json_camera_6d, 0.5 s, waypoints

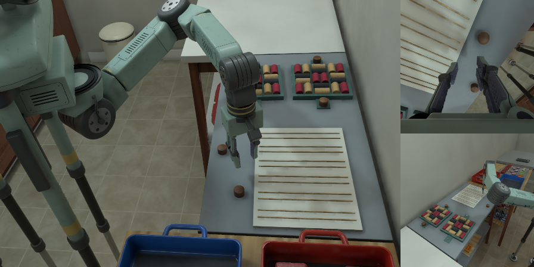R 109 51 1003, 12 73 67, -95 29 -15, 38. Base. Camera 795, -11 -74 -66
{"arm": {"position": [0.109, 0.051, 1.003], "rotation": [0.303, 0.616, -0.727, -0.946, 0.289, -0.149], "gripper": 0.038}, "base": [0.000, 0.000, 0.000]}

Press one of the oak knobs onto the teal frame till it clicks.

{"arm": {"position": [0.089, 0.106, 0.972], "rotation": [0.096, 0.659, -0.746, -0.988, 0.152, 0.007], "gripper": 0.038}, "base": [0.000, 0.000, 0.000]}
